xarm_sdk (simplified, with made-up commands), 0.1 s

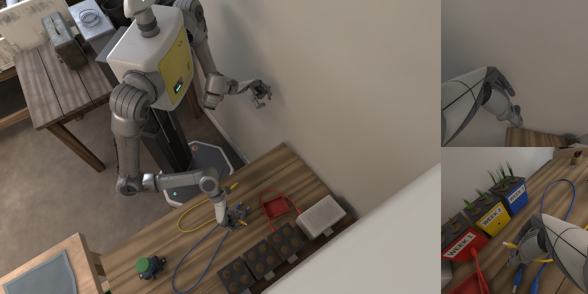R 485 -392 902, 76 16 -64, -8 -94 -33, 0, tips 18 39 122, 19 63 123, 7 49 68, -11 47 60. L 464 56 1145, 77 -28 -57, -34 -94 0, 13, tips 16 -30 122, 18 -71 123, 7 -47 80, -11 -43 71. Base. Camera 580 -657 2023, -23 45 -86, 94 32 -9
right.set_servo_cartesian([484.7, -392.4, 902.4, -152.6, -44.2, -25.0])
right.set_gripper_position(3)
right.move_thumb(17.8, 39.3, 121.9)
right.move_index(18.8, 63.0, 122.8)
right.move_middle(7.3, 48.6, 67.9)
right.move_ring(-11.5, 46.6, 60.5)
left.set_servo_cartesian([463.8, 55.7, 1145.0, -179.9, -55.0, -20.2])
left.set_gripper_position(107)
left.move_thumb(16.3, -29.9, 122.1)
left.move_index(17.7, -71.3, 123.3)
left.move_middle(7.1, -47.0, 80.0)
left.move_ring(-10.9, -43.5, 71.0)
base.move(0.0, 0.0, 0.0)

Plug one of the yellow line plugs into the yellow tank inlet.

right.set_servo_cartesian([494.7, -415.2, 896.4, -150.3, -35.6, -37.9])
right.set_gripper_position(0)
right.move_thumb(18.8, 53.0, 116.6)
right.move_index(21.2, 50.5, 116.5)
right.move_middle(7.3, 48.1, 68.3)
right.move_ring(-11.0, 45.9, 60.6)
left.set_servo_cartesian([464.2, 55.4, 1144.8, -179.9, -55.0, -20.2])
left.set_gripper_position(104)
left.move_thumb(16.4, -29.8, 122.1)
left.move_index(17.7, -70.6, 122.9)
left.move_middle(7.0, -47.1, 80.2)
left.move_ring(-10.9, -43.5, 71.1)
